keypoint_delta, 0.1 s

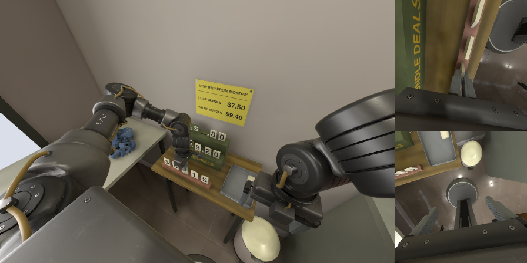R 174 372 119, 0 100 0, 87 0 -50, 110. L -69 611 415, 0 100 0, -46 0 -89, 5. Base. Camera 684, 0 65 76, 100 0 0

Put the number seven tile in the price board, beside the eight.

R500500499 L501476501499500496503500504 B500500500
